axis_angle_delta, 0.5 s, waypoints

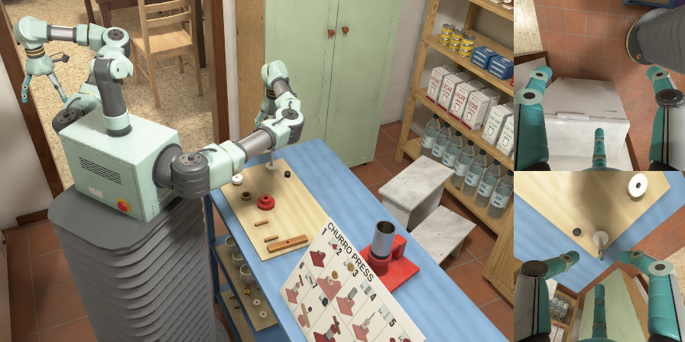R 622 -139 195, 0 0 -100, 37 93 0, 67, tips 0 -42 147, 36 21 146, -36 21 147. L 223 563 348, 0 0 -100, 0 -100 0, 142, tips 0 82 147, 71 -41 147, -71 -41 147. Base. Camera -704 -867 1246, 66 40 -64, 51 -86 -1

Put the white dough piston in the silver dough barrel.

right position: -0.3 0.3 -6.0; gripper: 3.8; thumb: 0.0 1.4 0.0; index: -1.1 -0.7 0.0; middle: 1.1 -0.8 0.0
left position: 0.0 0.0 0.0; rotation: 0.54 -0.81 0.22 0.1
base: 0.0 0.0 0.0
